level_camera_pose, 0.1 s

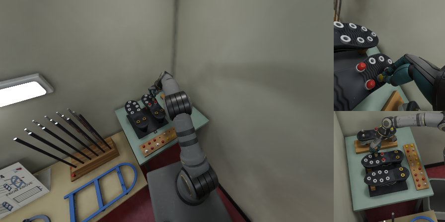R -99 540 619, 0 100 0, -80 0 60, 0, tips 12 32 104, 20 41 105, 5 48 106. Base. Camera 1490, 0 75 66, 100 0 0
R475635405500600500420500560000t500500500i500500500m500500500 B500500500

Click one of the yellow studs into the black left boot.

R478630398500600500418500558002t500499500i500503501m500501500
